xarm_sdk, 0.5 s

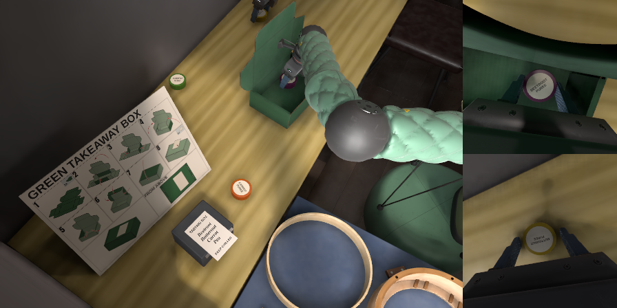R 971 -224 20, 25 -7 -97, -28 -96 0, 78. L 752 76 21, 25 -7 -97, -28 -96 0, 59. Camera 575 997 976, 21 -49 -84, -92 -39 0
right.set_servo_cartesian([970.7, -223.6, 19.7, -179.8, -15.0, -16.5])
right.set_gripper_position(601)
left.set_servo_cartesian([751.8, 75.7, 21.2, -179.8, -15.0, -16.4])
left.set_gripper_position(458)

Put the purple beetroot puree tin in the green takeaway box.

right.set_servo_cartesian([970.8, -223.5, 17.0, -179.8, -15.1, -16.5])
right.set_gripper_position(377)
left.set_servo_cartesian([752.1, 75.2, 19.7, -179.9, -15.0, -16.5])
left.set_gripper_position(543)
